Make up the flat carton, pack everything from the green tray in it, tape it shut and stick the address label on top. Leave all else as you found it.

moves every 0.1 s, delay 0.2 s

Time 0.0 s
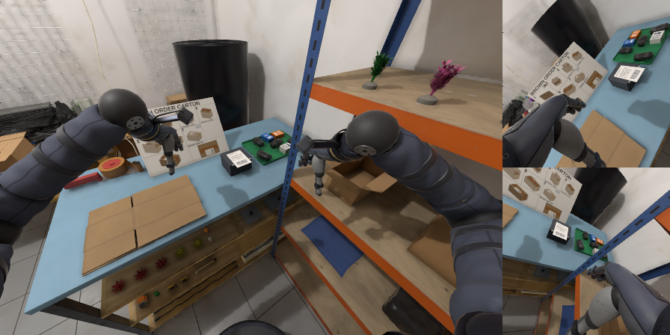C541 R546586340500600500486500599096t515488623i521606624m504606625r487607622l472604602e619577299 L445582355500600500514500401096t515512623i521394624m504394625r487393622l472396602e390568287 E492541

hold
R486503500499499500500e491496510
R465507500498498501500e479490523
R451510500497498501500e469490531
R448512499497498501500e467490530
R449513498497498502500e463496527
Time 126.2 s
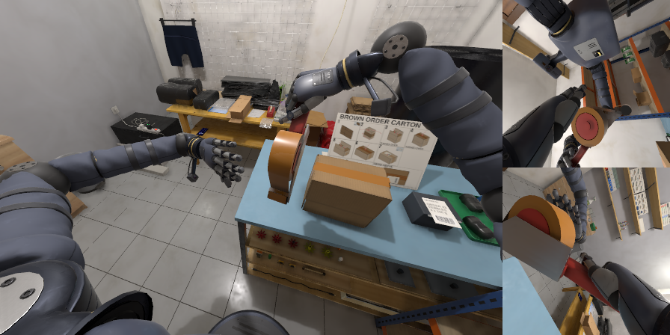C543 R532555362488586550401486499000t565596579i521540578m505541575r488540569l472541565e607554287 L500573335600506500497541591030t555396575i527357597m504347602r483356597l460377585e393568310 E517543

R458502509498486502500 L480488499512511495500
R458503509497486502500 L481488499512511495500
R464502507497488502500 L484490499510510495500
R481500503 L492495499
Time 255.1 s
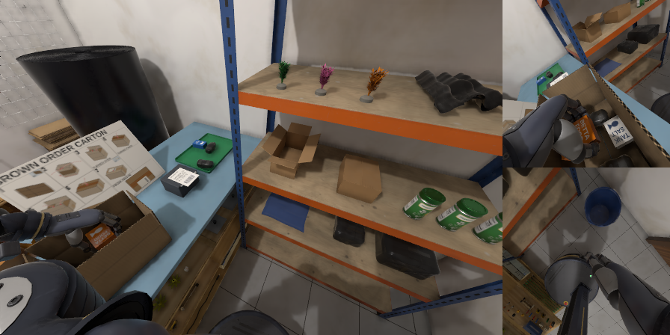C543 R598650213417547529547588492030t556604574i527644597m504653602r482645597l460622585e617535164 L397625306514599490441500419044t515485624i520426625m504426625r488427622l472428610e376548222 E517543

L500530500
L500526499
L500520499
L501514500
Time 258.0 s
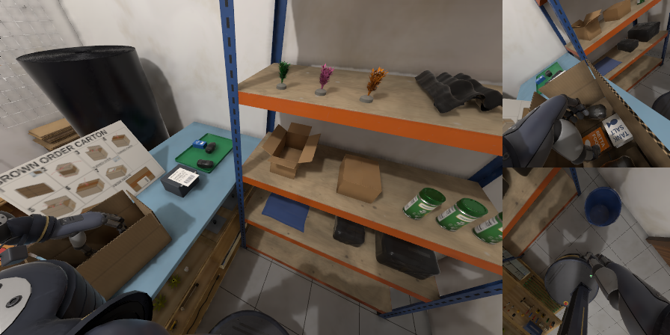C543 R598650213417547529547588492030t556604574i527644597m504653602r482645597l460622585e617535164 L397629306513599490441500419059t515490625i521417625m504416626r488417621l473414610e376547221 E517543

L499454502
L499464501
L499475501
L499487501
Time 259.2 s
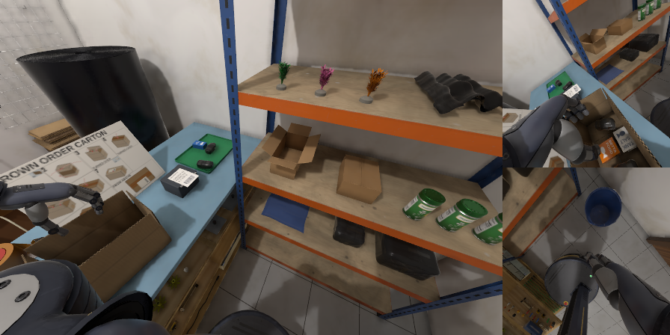C543 R599650214417547529547588492030t556604574i527644597m504653602r482645597l460622585e617535165 L397598307513599490441500419058t515490624i521417625m504416626r488417621l473414610e380541218 E517543

B550500500
B557500501
B561500501
B563500500
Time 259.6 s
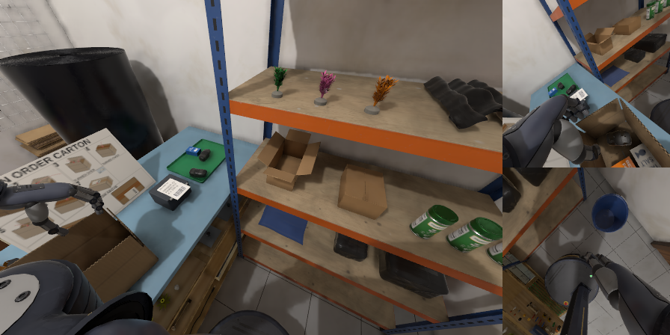C543 R598650214417547529547588492030t556604574i527644597m504653602r482645597l460622585e616535161 L397598307514599490441500419058t515490624i521417625m504416626r488417621l473414610e379541214 E517543

B561500500
B557500501
B551500501
B542500500
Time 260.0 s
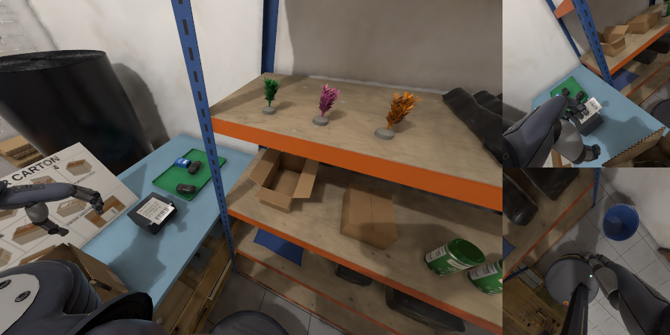C543 R598650213417547529547588492030t556604574i527644597m504653602r482645597l460622585e615535161 L397598307513599490441499419058t515490624i521417625m504416626r488417621l473414610e378541213 E517543

B531500500
B519500500
hold
hold
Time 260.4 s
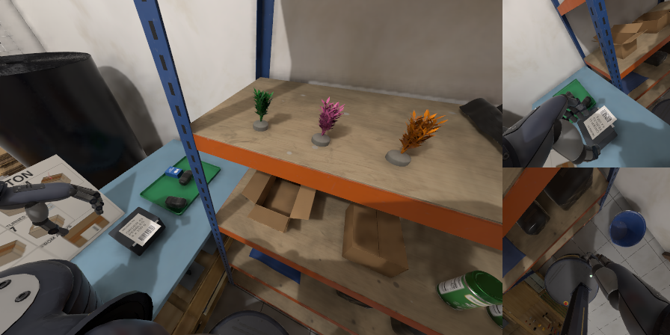C543 R598650213417547529547588492030t556604574i527644597m504653602r482645597l460622585e616535162 L397599307513599489441499419058t515490624i521417625m504416626r488417621l473414610e379540215 E517543

hold
hold
hold
hold
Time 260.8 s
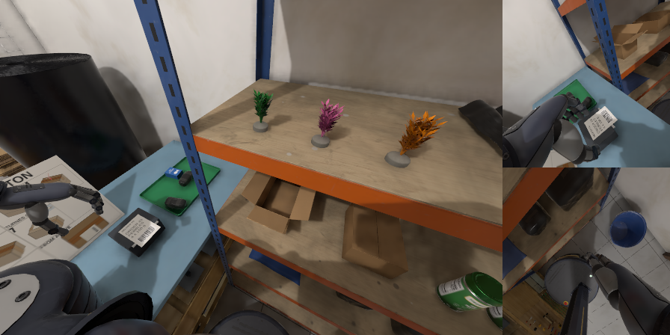C543 R599650214417547529547588492030t556604574i527644597m504653602r482645597l460622585e617535165 L397598307514599490441500419058t515490624i521417625m504416626r488417621l473414610e380541217 E517543

hold
hold
hold
hold
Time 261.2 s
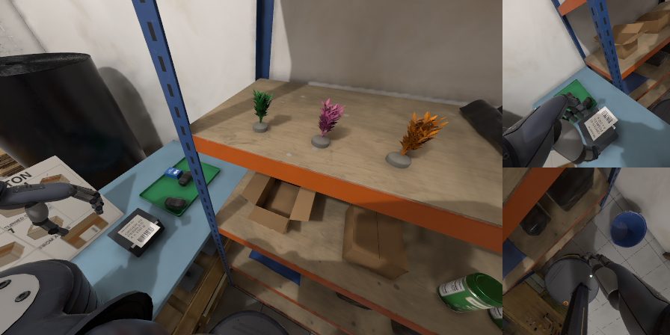C543 R598650214417547529547588492030t556604574i527644597m504653602r482645597l460622585e617535165 L397598307514599490441500419058t515490624i521417625m504416626r488417621l473414610e380541217 E517543

hold
Le498512500
Le497521499
Le498523497
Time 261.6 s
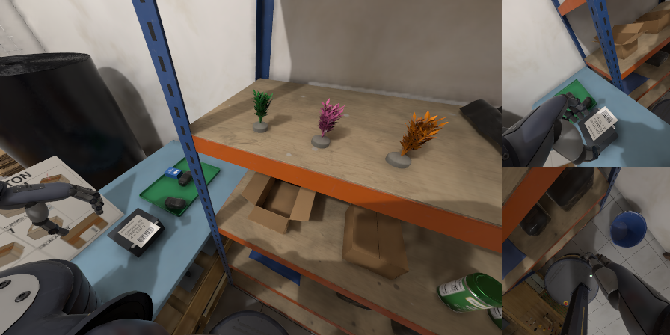C543 R598650213417547529547588492030t556604574i527644597m504653602r482645597l460622585e617535164 L397598307513599490441500419058t515490624i521417625m504416626r488417621l473414610e380541217 E517543

Le498522499
hold
hold
hold
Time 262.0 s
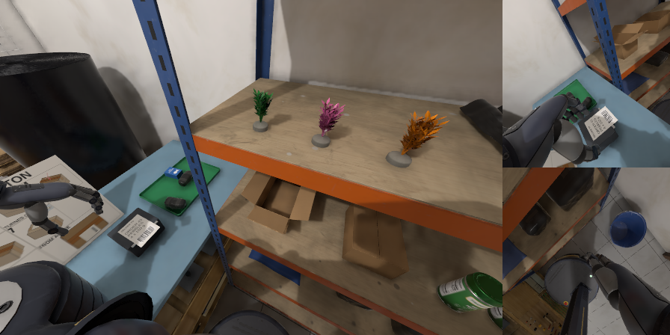C543 R598650213417547529547588492030t556604574i527644597m504653602r482645597l460622585e616535164 L397598307514599490441500419058t515490624i521417625m504416626r488417621l473414610e379550216 E517543

hold
L502500506500496500500t500498500i500502500m500502500r500502500
L504500514500492500500t500497500m500501499r500503500l500504500
L506501522499487500500t500490499i500506500m500503499
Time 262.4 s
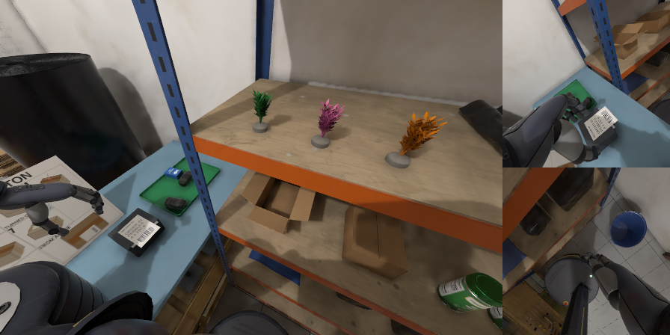C543 R598650214417547529547588492030t556604574i527644597m504653602r482645597l460622585e617535165 L397599307514599490442500419058t515490624i521417625m504416626r488417621l473414610e378551216 E517543

L508501528499483500500t500497500i500502500m500501500
L508501530499482499500t500490499i500506500m500504500
L508501530500482499500t500503500i500499500m500501500e494489520
L509501530500482500500e494489522
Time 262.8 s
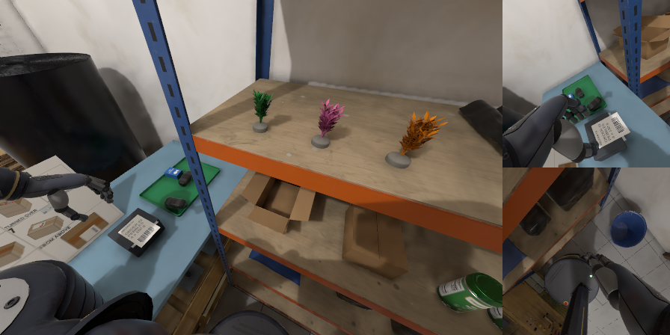C543 R598650214417547529547588492030t556604574i527644597m504653602r482645597l460622585e617535164 L399599316515598491457498410048t515483624i521421625m504419625r488419622l473418610e377547221 E517543

L509501529499482500500
L509501530499482500500
L509501530500482500500
L509500530500482500500
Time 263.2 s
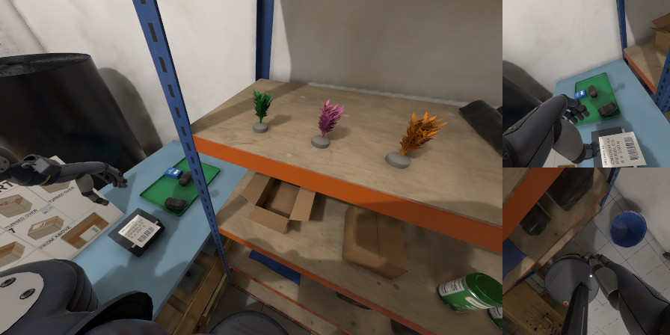C543 R598650214417547529547588492030t556604574i527644597m504653602r482645597l460622585e617535165 L403600331518598494487497401050t515485624i521420625m504420625r488419622l473418610e374541231 E517543

L509500530500481499500
L508501530499481499500
L508501529499481500500
L509501530499481500500
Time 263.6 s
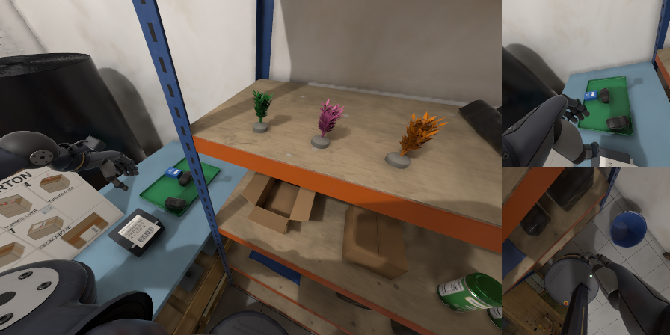C543 R598650214417547529547588492030t556604574i527644597m504653602r482645597l460622585e617535165 L407600343520598498511496401050t515486624i521420625m504420625r488419622l473418610e372538245 E517543

L509501530499482500500
L509501529500482500500
L508501529500482500500
L508502529499482500500
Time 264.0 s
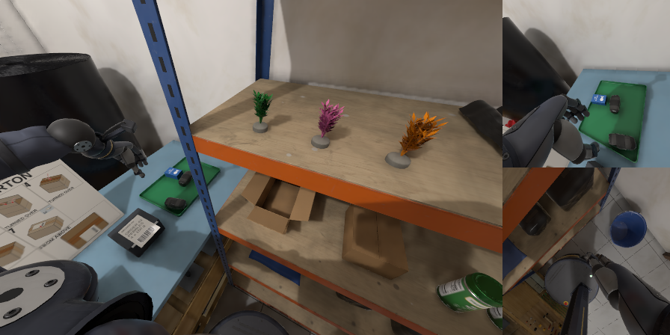C543 R598650213417547529547588492030t556604574i527644597m504653602r482645597l460622585e617535164 L411600358520598503542494409050t515486624i521420625m504420625r488419622l473418610e371544262 E517543

L509503529499482500500
L509507528499482500500
L508511526499482500500
L508517524499482500500
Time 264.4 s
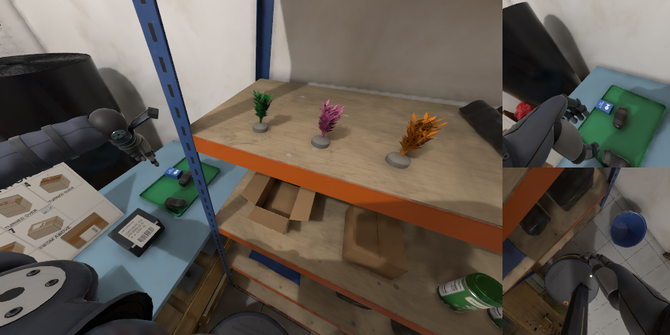C543 R598650213417547529547588492030t556604574i527644597m504653602r482645597l460622585e617535165 L414601370519598507562493422050t515486624i521420625m504420625r488419622l473418610e374555280 E517543

L507522522499482500500
L507527521499482500500
L506529519500482500500e521518526
L506531519500482500500e522515525
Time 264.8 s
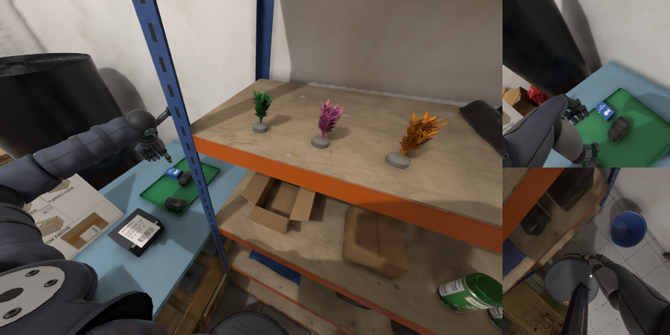C543 R598650213417547529547588492030t556604574i527644597m504653602r482645597l460622585e617535164 L418608381518598510582491443050t515486624i521420625m504420625r488419622l473418610e382566296 E517543

L506529518499483500500e524517524
L505524514499486500500
L503517510500490500500
L501508505500495500500
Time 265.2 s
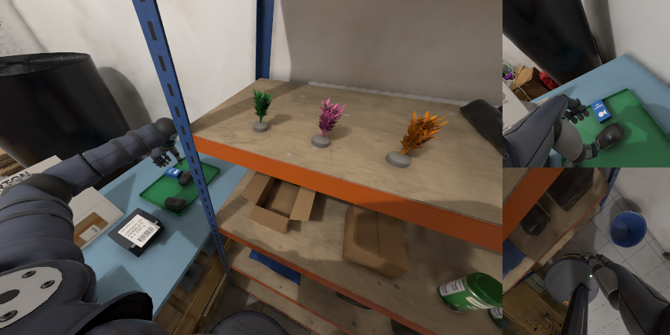C543 R598650213417547529547588492030t556604574i527644597m504653602r482645597l460622585e616535164 L421622390515598513595490470050t515486624i521420625m504420625r488419622l473418610e392574307 E517543

L500502501500498500500
hold
hold
L502507501t500505500i500496500m500496500r500496500l500496500
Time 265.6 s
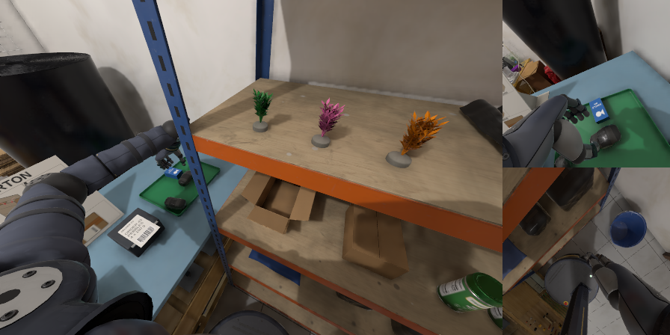C543 R598650213417547529547588492030t556604574i527644597m504653602r482645597l460622585e616535164 L421626392514598514597490477050t515486624i521420625m504420625r488419622l473418610e396577311 E517543

L503516503l500495500
L504525505500499500500
L505531505
L506533505500499500500i500499500
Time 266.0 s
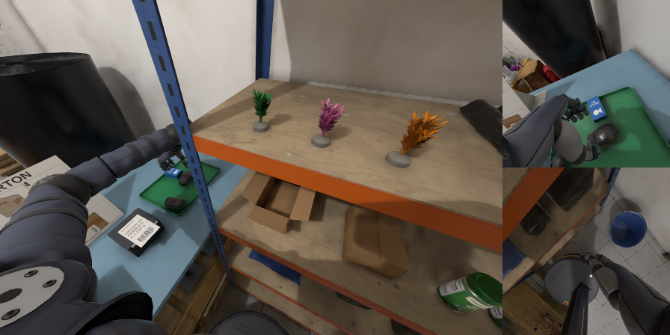C543 R598650214417547529547588492030t556604574i527644597m504653602r482645597l460622585e616535164 L422630393514598514597490477058t515490624i521417625m504417625r488416622l473413610e397578311 E517543

L505531504
L503527503
L501523501
L500517500501499500500
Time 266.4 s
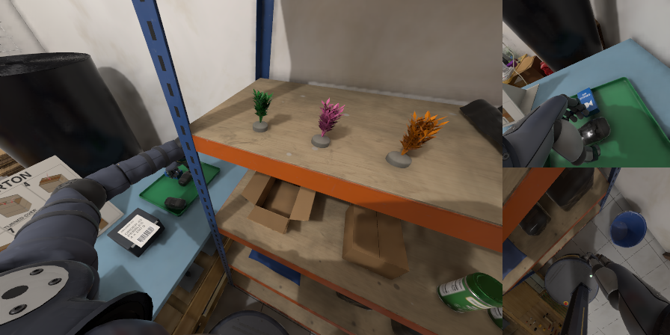C543 R598650213417547529547588492030t556604574i527644597m504653602r482645597l460622585e616535164 L424644395514598514597490478060t515491624i521416625m504416625r488416622l473413610e402584313 E517543

L500516499500499500500m500496501
L499515500m499495502
Lm498494502
hold
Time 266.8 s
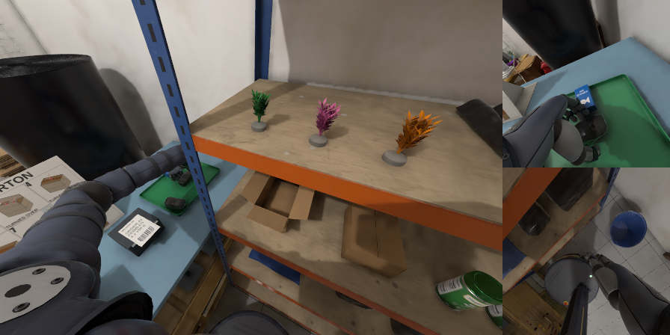C543 R598650214416547529546588492030t556604574i527644597m504653602r482645597l460622585e616535166 L424648397511598516598492479058t515491624i521416625m505419624r488416622l473413610e403587315 E517543

Lm498493502
Lt500495500i500504500m499501502r500504500l500503500
Lt500494500i500505500m499503501r500505500
Lt500494500i500505500r500505500l500503499
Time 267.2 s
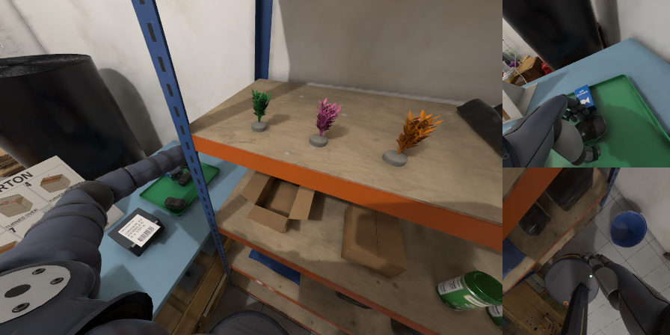C543 R598650214417547529546588492030t556604574i527644597m504653602r482645597l460622585e616535166 L424648397510598516598494479058t515491624i521416625m504419624r488416622l473413610e404587315 E517543

Lt500495500i500505500m499503501r500505500l500503499
Li500505500m499503501r500505500l500504500
Lt500497500i500505500r500505500l500505500
Lt500497500i500505500r500505500l500506500
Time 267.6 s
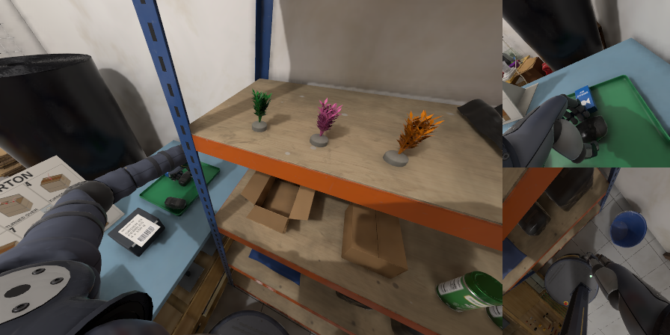C543 R598650214417547529547588492030t556604574i527644597m504653602r482645597l460622585e616535165 L424648397510598516598494479047t515484624i521422625m505422624r488422622l473418609e404587315 E517543

Lt500497500i500505500m499503501r500505500
Lt500497500i500505500r500505500l500505500
Lt500501500i500501500m499498501r500501500
Lt500493499i500504499m499499501r500501500
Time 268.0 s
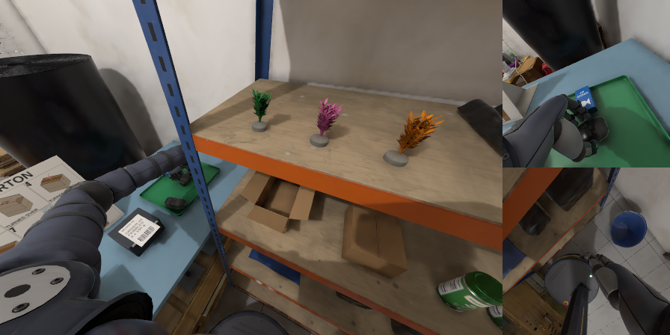C543 R598650214417547529547588492030t556604574i527644597m504653602r482645597l460622585e616535165 L423648397510598516598494479041t515481624i521428625m505423624r488427622l473424609e404587315 E517543

Lt501484497i499508498m499500501r500503499
Lt501478495i499511497m500502500
Lt501483497i499509498m500501501
Lt500489499i500507499r500502500l500502500
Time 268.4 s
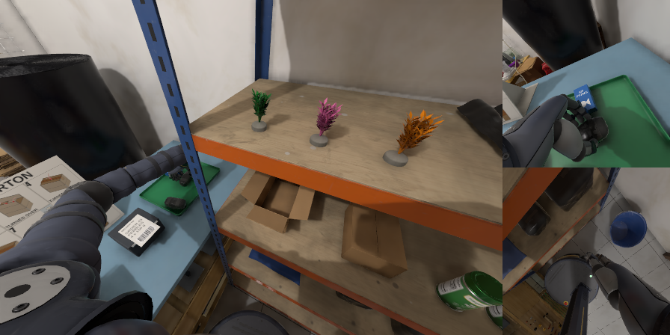C543 R598650214417547529546588492030t556604574i527644597m504653602r482645597l460622585e616535165 L424648397510598516598493479038t516480624i521429625m505426623r487428622l473427609e404587315 E517543

Lt500489498
Lt500490498m500498502
Lt500494499i500505499m499497502
hold
hold
